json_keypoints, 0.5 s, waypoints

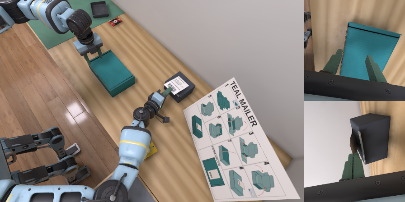R 758 -229 100, 96 23 -16, -17 -1 -99, 0. L 553 120 134, 1 0 -100, 100 1 1, 54. Base. Camera 427 -472 769, 30 33 -89, 79 -61 5
{"right": {"points": [643.0, -256.6, 120.2, 759.8, -229.0, 110.4, 756.4, -229.1, 90.4]}, "left": {"points": [552.5, 119.2, 253.6, 590.3, 120.1, 133.8, 516.1, 119.4, 133.3]}, "base": [0.0, 0.0, 0.000]}

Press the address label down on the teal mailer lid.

{"right": {"points": [601.9, -195.3, 198.8, 716.0, -167.8, 171.6, 709.7, -168.1, 152.5]}, "left": {"points": [579.5, 121.7, 258.5, 604.9, 122.5, 138.5, 554.8, 121.8, 138.4]}, "base": [-0.1, 0.0, 0.000]}
